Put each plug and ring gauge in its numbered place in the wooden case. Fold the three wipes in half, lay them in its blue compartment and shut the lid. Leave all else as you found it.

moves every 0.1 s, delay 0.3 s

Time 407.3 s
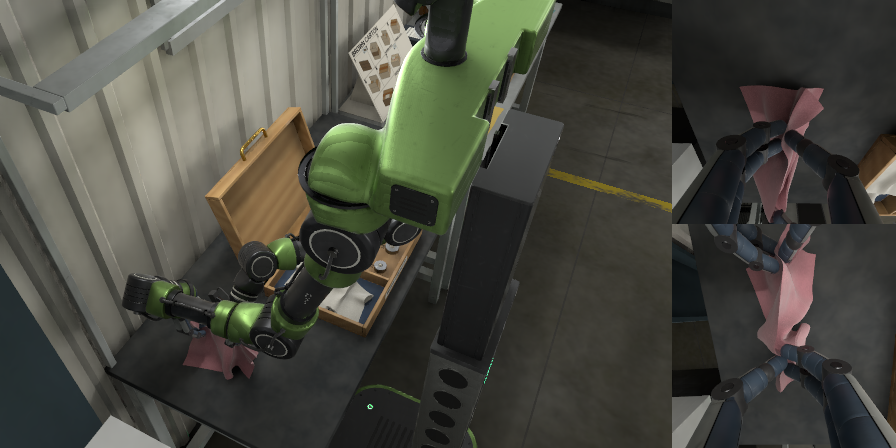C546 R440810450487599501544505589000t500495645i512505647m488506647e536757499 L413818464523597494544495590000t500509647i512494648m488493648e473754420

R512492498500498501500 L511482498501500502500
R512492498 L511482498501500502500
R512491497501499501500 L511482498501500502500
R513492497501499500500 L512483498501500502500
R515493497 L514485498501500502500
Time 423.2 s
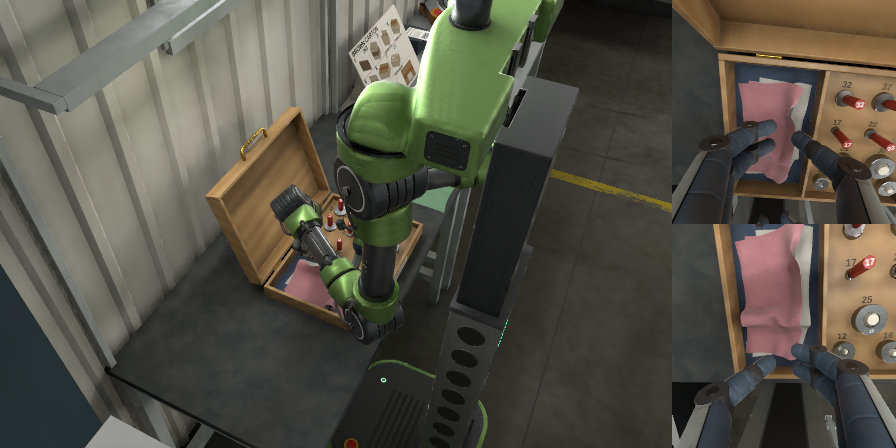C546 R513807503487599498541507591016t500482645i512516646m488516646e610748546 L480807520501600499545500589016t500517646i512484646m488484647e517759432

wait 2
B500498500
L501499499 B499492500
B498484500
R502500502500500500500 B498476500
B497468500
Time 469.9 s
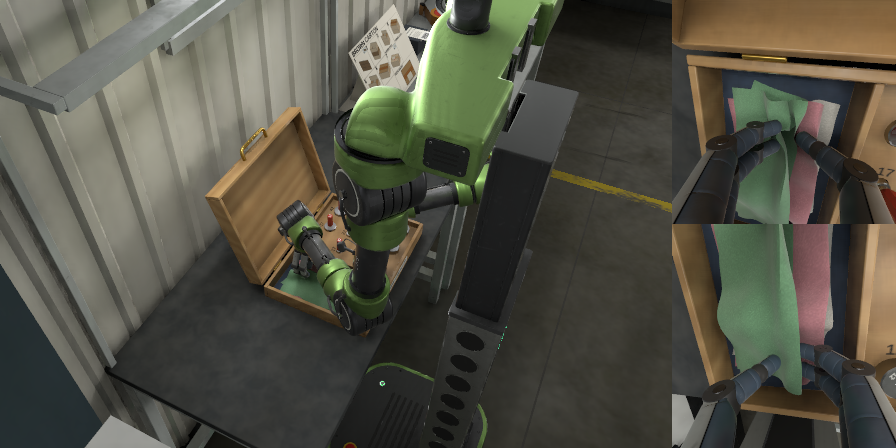C546 R514829501487598484543520588016t500488646i512521647m488521647e609748533 L477829520493599485545516588016t500522646i512489646m488489647e512759437

R504493506504501498500 L504493506504500498500
R505494507504500498500 L504494507503500499500
R505494508 L505494508503500499500
R505494508503500499500 L505494509503500499500
R504493508503500499500 L505493508503500498500
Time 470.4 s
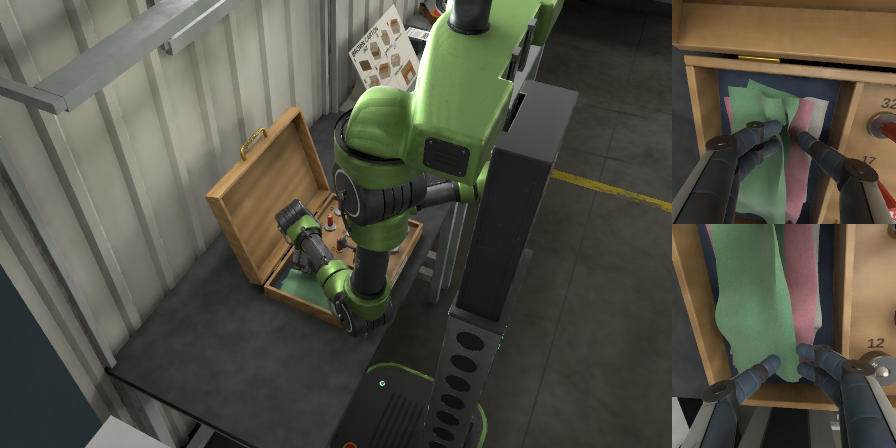C546 R515826504489599490545514588016t500488646i512521647m488521647e611747534 L478826522496599491545510589016t500522646i512489646m488489647e512759436

R504492506503500498500 L504491507503500498500
R503488504 L503488504
R502485502502501499500 L502484502502500499500
R502481500502500499500 L501481499502500499500
R501478498502500499500 L501478497
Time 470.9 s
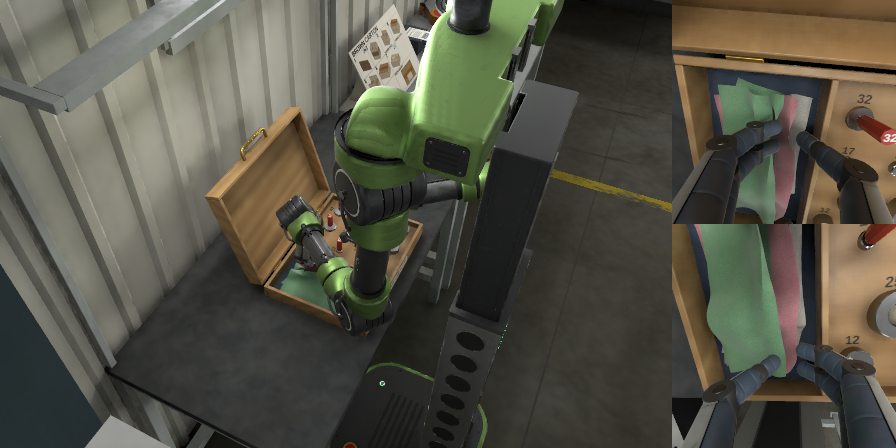C546 R517823507491599494545510589016t500488646i512521647m488521647e613747533 L480823526498600495545506589016t500522646i512489646m488489647e512759436

R500476495 L500476495
R500474492 L500474493501500500500
R500474491501500500500 L500474492
R501475491 L500475491501500499500
R501480493501500499500 L500480492501500499500
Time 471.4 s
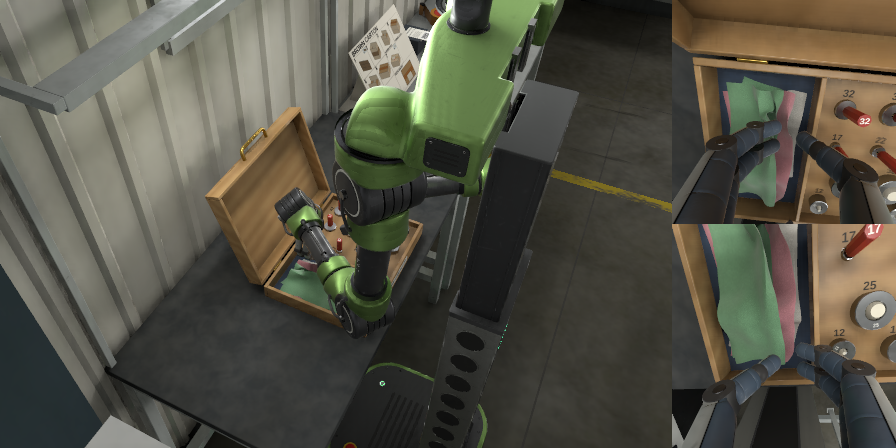C546 R517815507492600496545507589016t500488646i512521647m488521647e614746535 L480815525499600497545504589016t500522646i512489646m488489647e513759435

R501485494 L500485494
R500491497 L500491497
R500496498
hold
hold
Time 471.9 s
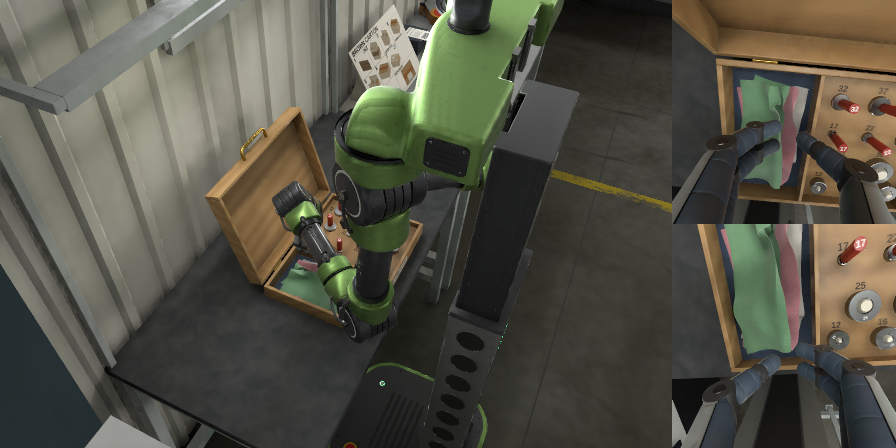C546 R517806504492600497545506589016t500488646i512521647m488521647e613745539 L480807522499600498545502589016t500522646i512489646m488489647e514759433

hold
L501502498i500490500m500490500
L502506497
L503512495
L503517494
L504521493501500500500
L504523492
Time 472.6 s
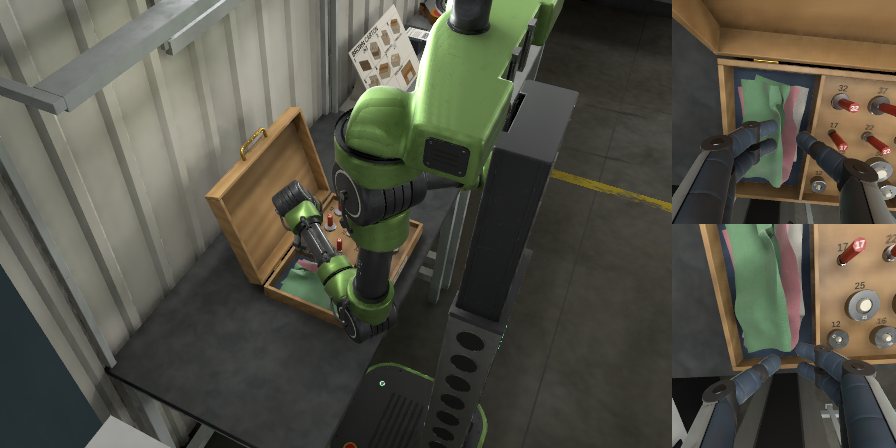C546 R517806504493600497545506589016t500488646i512521647m488521647e613746540 L480807522499600498545502589022t500522646i512483646m488483647e514759432

L505523492
L505523492501500500500
L504523492
L504522492
L503517494501500500500
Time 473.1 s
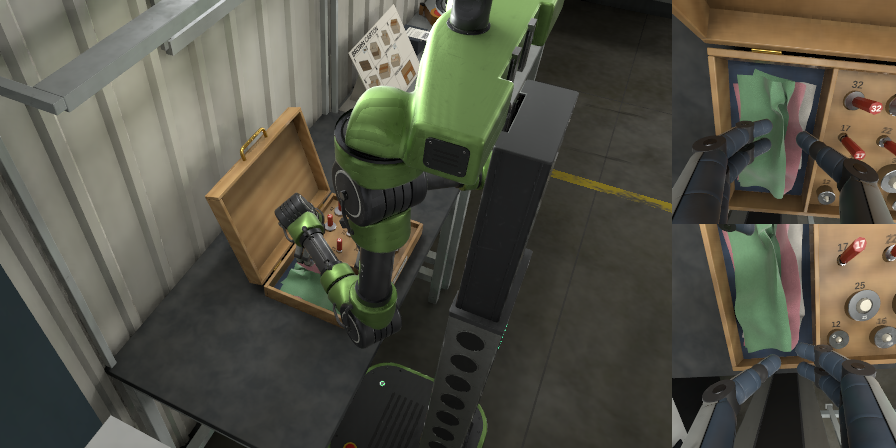C546 R517806504493600497545506589016t500488646i512521647m488521647e613746540 L481815519499600499545501589026t500522646i512479646m488479647e516759429

L502512496
L501507497
L501503498
hold
hold
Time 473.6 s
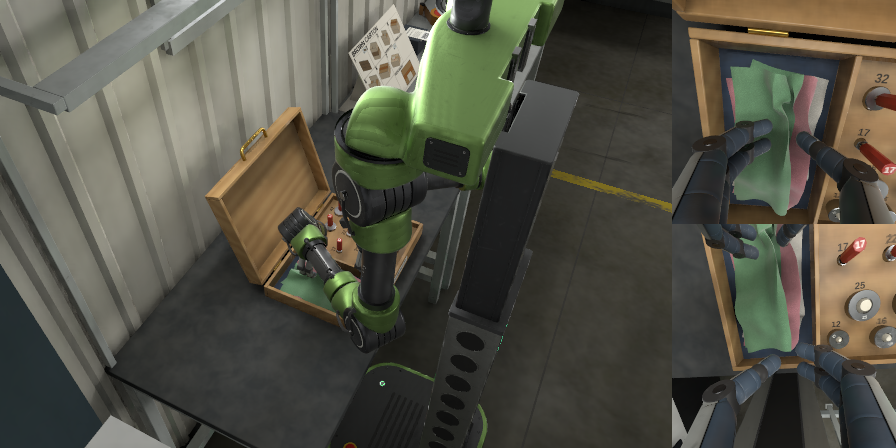C546 R517806504493600497545506589016t500488646i512521647m488521647e613746540 L483824517500600500545500589026t500522646i512479646m488479647e517759426

hold
L498501499
L495502498501500499500
L492503497
L489504495502500499500
L488505495502500499500
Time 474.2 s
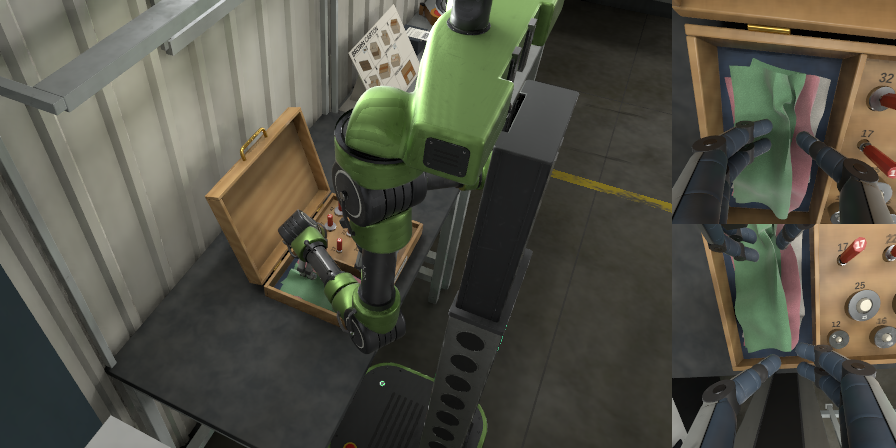C546 R517806504493600497545506589016t500488646i512521647m488521647e613746540 L482825517500600500545500589026t500522646i512479646m488479647e518759426

L488506495502500499500
L491507496
L494508497
L497508499
L499508499
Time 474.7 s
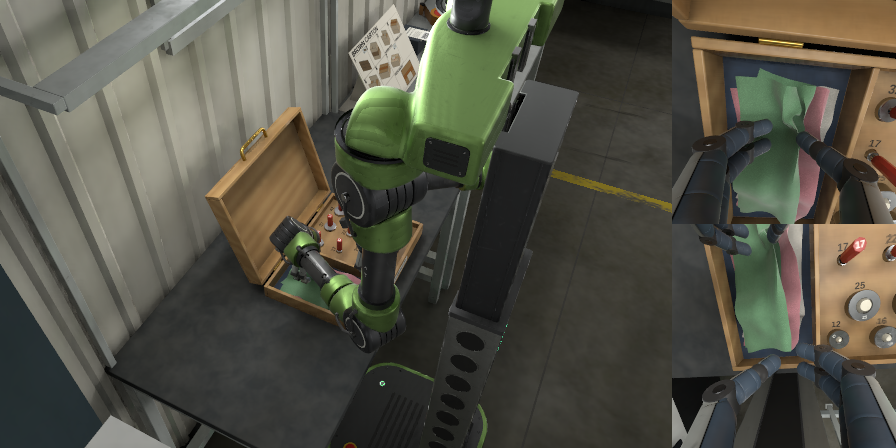C546 R517806504493600497545506589016t500488646i512521647m488521647e613746540 L478827515501600503545497589026t500522646i512479646m488479647e517759427

L500509499
L501509499
L500507500
L501506500
hold
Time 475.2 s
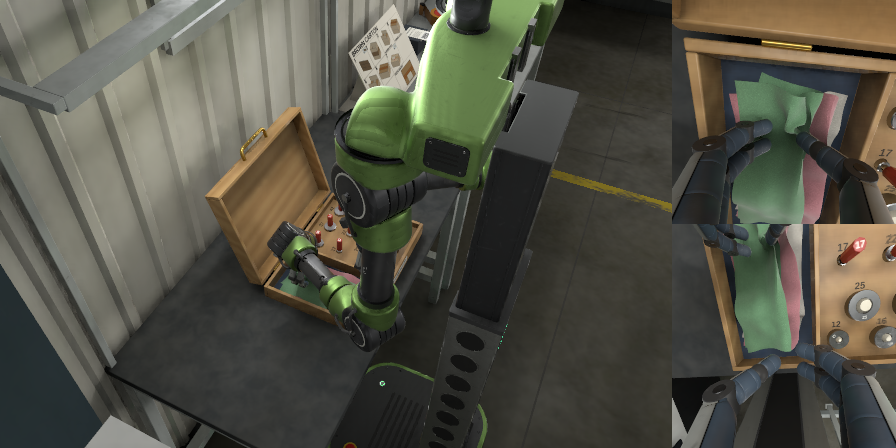C546 R517806504493600497545506589016t500488646i512521647m488521647e613746540 L477831515502600503545497589026t500522646i512479646m488479647e517759428

hold
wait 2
L500500499
hold
hold
L501500500
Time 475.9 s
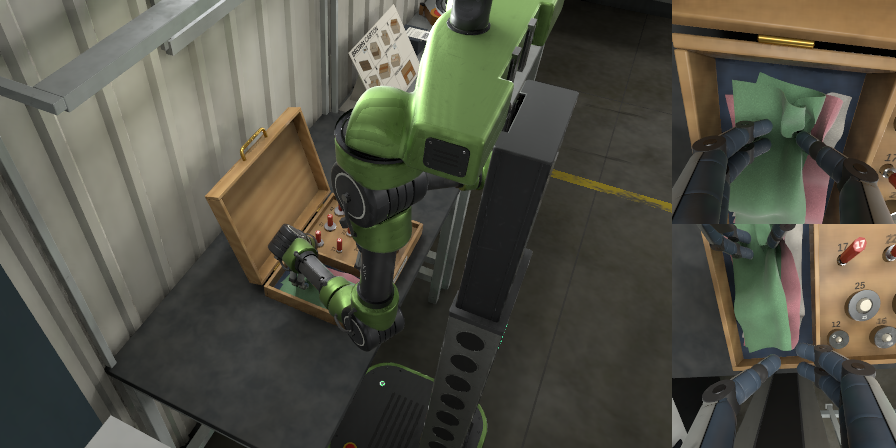C546 R517806504493600497545506589016t500488646i512521647m488521647e613746540 L477832515501600503545497589026t500522646i512479646m488479647e517759428

L502500502501500499500
L503500504
L503500505
L503500506
L503500506501500500500
L504499506
L504499506502500499500
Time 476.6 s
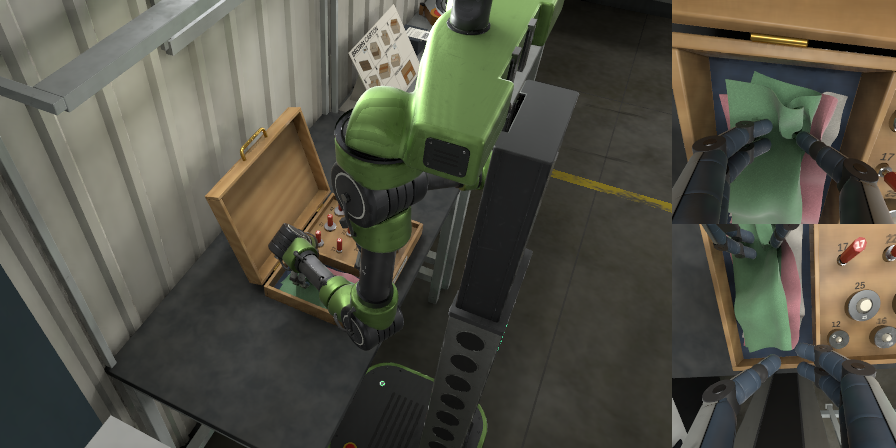C546 R517806504493600497545506589016t500488646i512521647m488521647e613746540 L478833516502600504545496589026t500522646i512479646m488479647e516759429

L503499506
L503499506
L503498506501500500500
L504498506
L504498506501500499500
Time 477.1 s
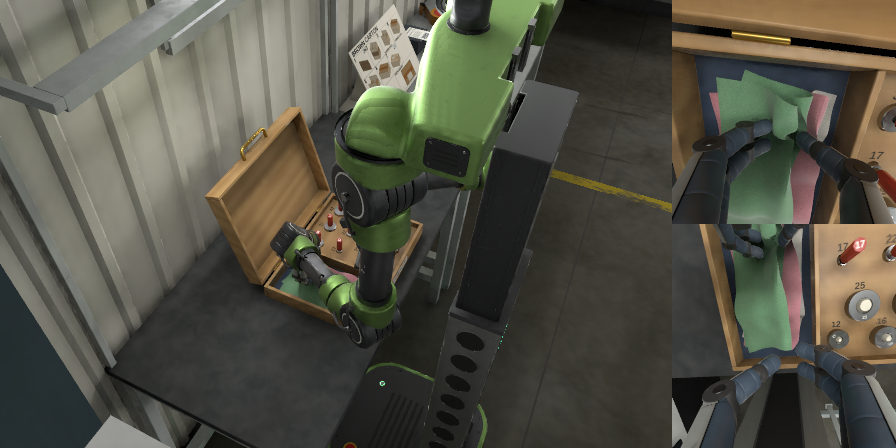C546 R517806504493600497545506589016t500488646i512521647m488521647e613746540 L479832519503600505545494589026t500522646i512479646m488479647e516759430

L504498505502500499500
L503498505
L503498505
L503498505
L503499504501500499500
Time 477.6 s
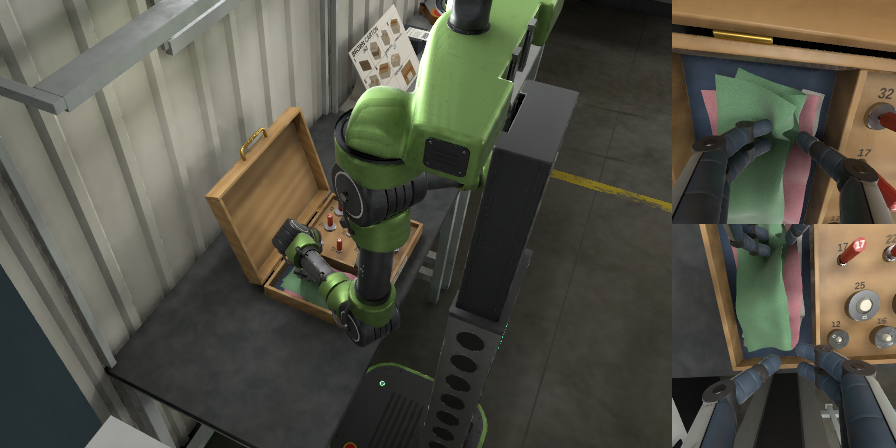C546 R517806504493600497545506589016t500488646i512521647m488521647e613746540 L481832522504600507545492589026t500522646i512479646m488479647e515759431

hold
hold
hold
L500498499
L500495499500500501500
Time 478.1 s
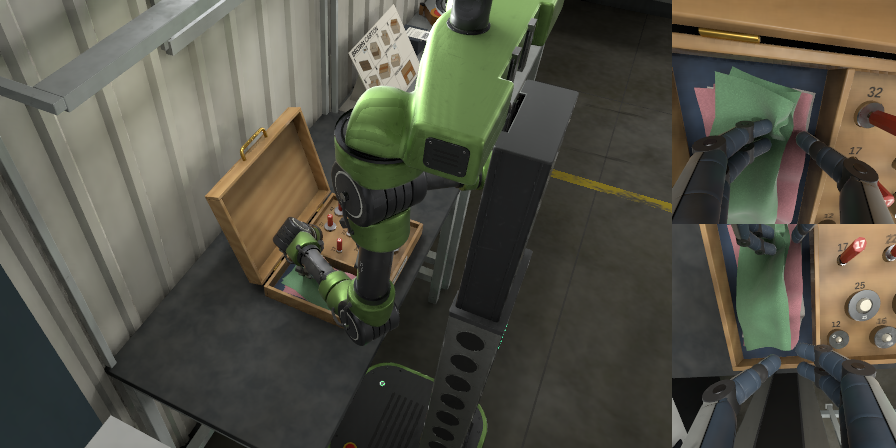C546 R517806504493600497545506589016t500488646i512521647m488521647e613746540 L481831524505600508545491589026t500522646i512479646m488479647e515759431

L500492499
L501489500499500501500
L501488500499500501500
L501487500
L501486499499500501500
L500485498499500501500
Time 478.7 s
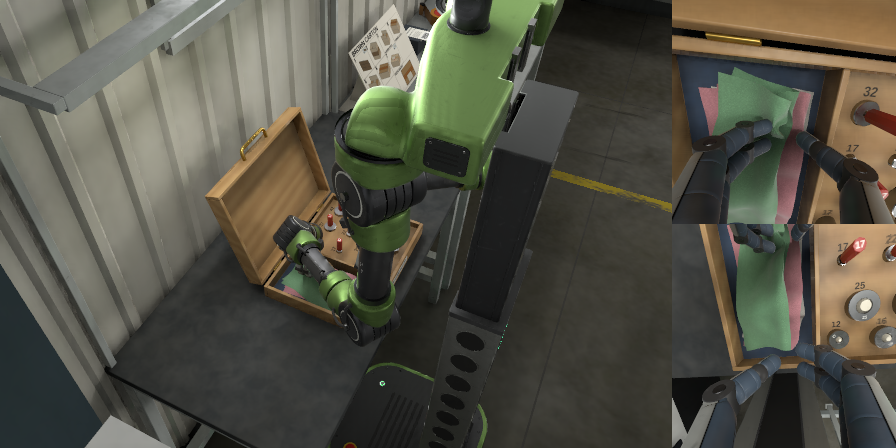C546 R517806504493600497545506589016t500488646i512521647m488521647e613746540 L481829523504600508545491589026t500522646i512479646m488479647e515759431

L500483496498500501500
L500481493
L501479492498500501500
L501479492498500501500
L501482493
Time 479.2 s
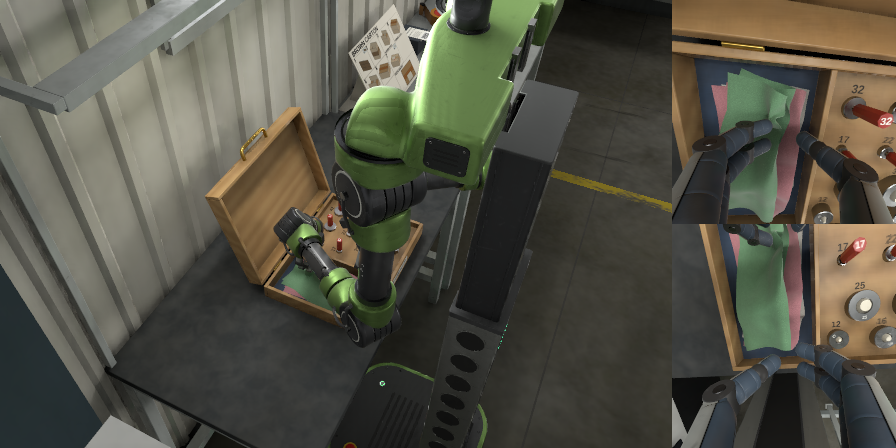C546 R517806504493600497545506589016t500488646i512521647m488521647e613746540 L481823523503600506545493589026t500522646i512479646m488479647e515759430

L500487494
L500492496
L500496498499500500500
hold
hold
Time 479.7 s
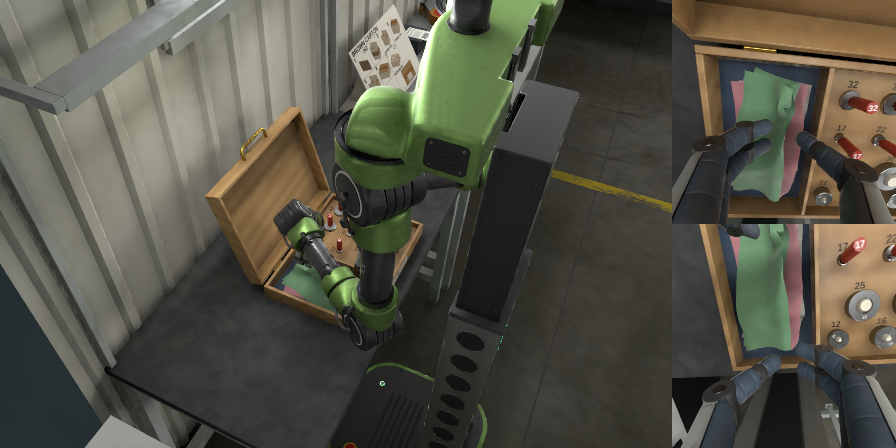C546 R517806504493600497545506589016t500488646i512521647m488521647e613746540 L481816520501600504545496589026t500522646i512479646m488479647e517759428

hold
B497499500
B488497500
B476494500
B464491500
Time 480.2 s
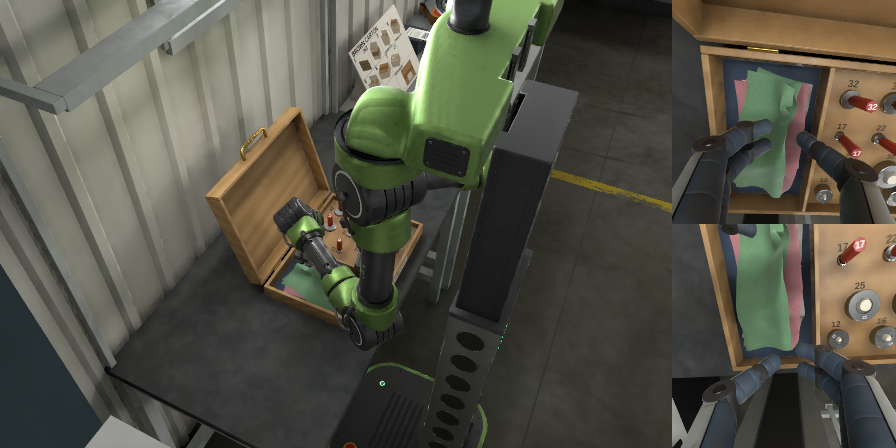C546 R517806504493600497545506589016t500488646i512521647m488521647e613746540 L481815520501600503545497589026t500522646i512479646m488479647e517759428

B453489499
B445487499
B441486499
B440486500
B441486500
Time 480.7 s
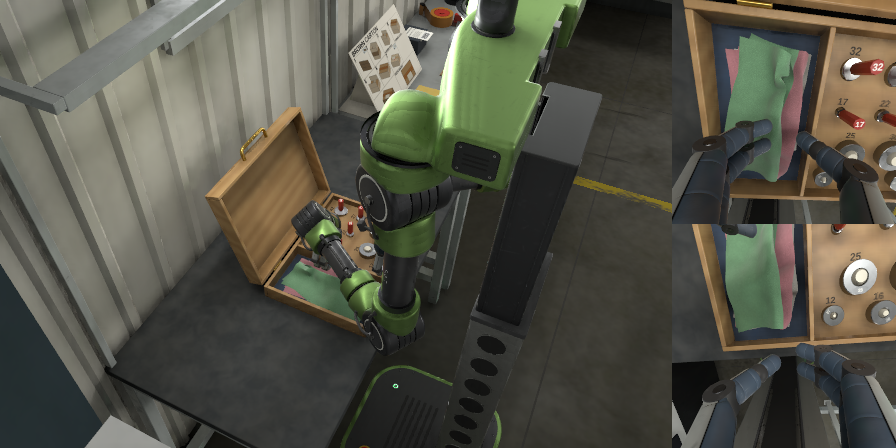C546 R531806500493600497545506589016t500488646i512521647m488521647e629745537 L496815516502600503545497589026t500522646i512479646m488479647e532759424

B444487499
B451489499
B460491500
B471493500
L497501500 B483496500
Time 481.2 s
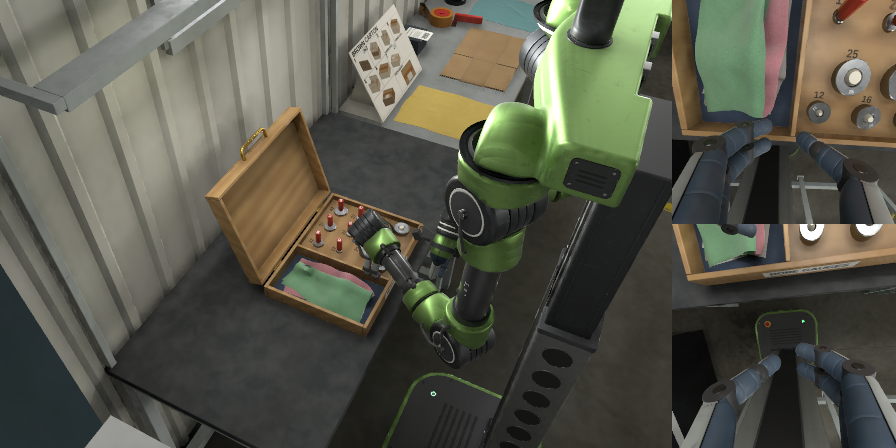C546 R568806492492600497545506589016t500488646i512521647m488521647e666746527 L532815508501600503546497589026t500522646i512479646m488479647e569759416

hold
hold
hold
hold
hold
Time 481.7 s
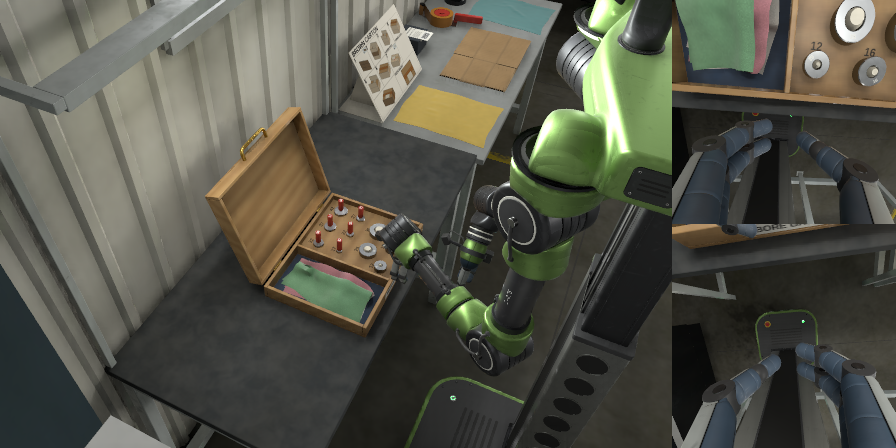C546 R579806489492600497545506589016t500488646i512521647m488521647e674746524 L544814505501600503546497589026t500522646i512479646m488479647e577759414

hold
R498499510501504500500t500488500i500501500m500501500 L502498499
R490500522502509500500t500480500i500510500m500510500 L498497501
R485500531503513500500t500474500i500518500m500518500 L495495502
R483500535504514500500t500472500i500525500m500525500 L494493502
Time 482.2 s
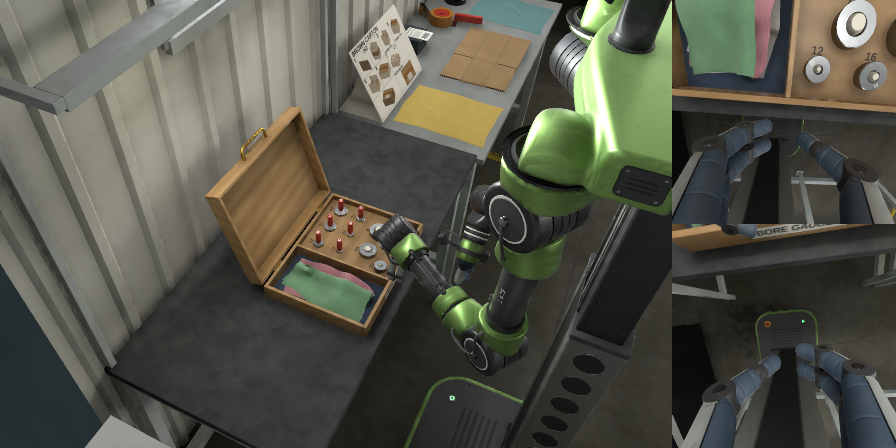C546 R578806489493600497545506589016t500488646i512521647m488521647e674746525 L542815505501600503546497589026t500522646i512479646m488479647e577759414

R484501537505514500500t500472500i500527500m500528500 L493490502
R485501540505514500500t500472500i500528500m500528500 L493488503
R485501543505514500500t500472499i500528499m500528499 L492486504
R484501545505514500500t500482500i500517500m500517500 L491485505
R483502548506514500500t500488499i500512499m500512499 L490485505
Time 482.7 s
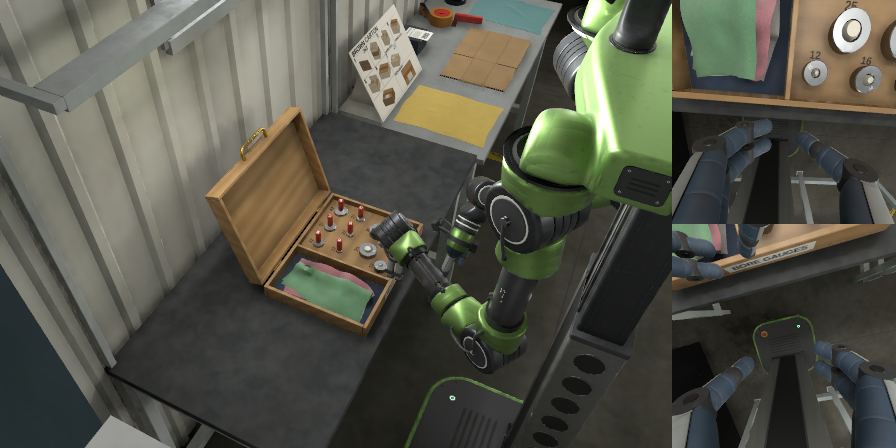C546 R572806501493600502559503581073t500454646i512545647m488545647e673747514 L541813506502600503546497589026t500522646i512479646m488479647e576759415

R482502550506514499500 L489484505
R482501552506513499500 L489484505
R483501552505512499500 L490484505
R485500554505512499500 L491485504
R486500556505511499500 L492486504
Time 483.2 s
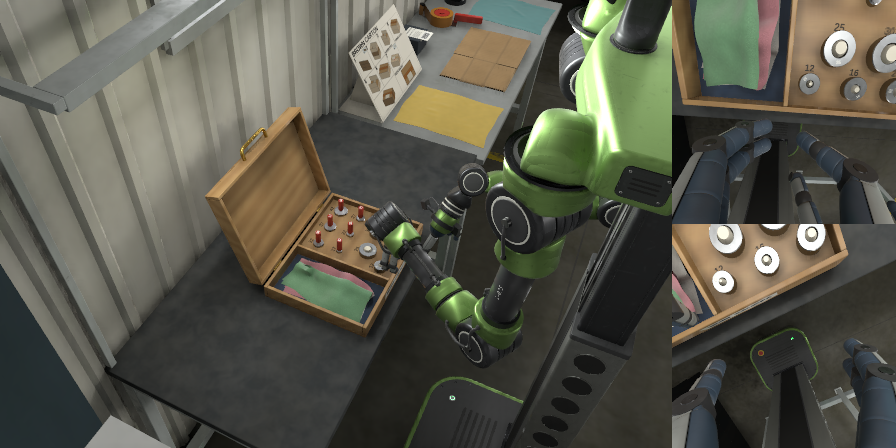C546 R565807521494599510574497567126t500425646i512573647m488573647e665750503 L537806508501600503546497589026t500522646i512479646m488479647e574759418

R487499559505511498500 L493488503
R489498561505511498500 L494490503
R491496562505511498500 L496492502
R494495561505510498500 L497494501
R497495560504510498500
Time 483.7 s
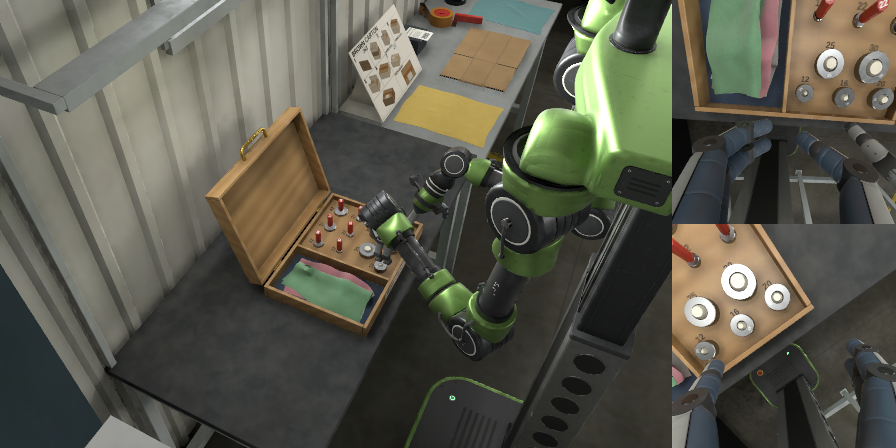C546 R559807544498599517584492553126t500425646i512574646m488574646e649756501 L533801510501600503546497589026t500522646i512479646m488479647e571759422

R501494560504510498500
R505493561503510499500
R508493561503510499500
R512493559503510498500
R516493556503510498500
